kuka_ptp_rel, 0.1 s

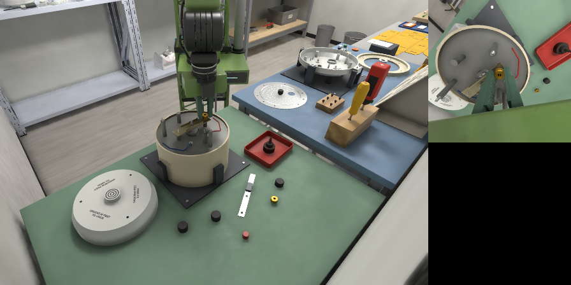R joints 1 28 115 0 37 166, 734 -7 151, 0 0 -100, -24 97 0, 19. Torso joints 568. Base. Camera 1347 -14 585, -75 4 -66, 5 100 0

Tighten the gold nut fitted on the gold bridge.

PTP_REL {A1 0.00, A2 -0.01, A3 0.01, A4 -0.01, A5 -0.03, A6 -5.99}
GRIP(33.5)
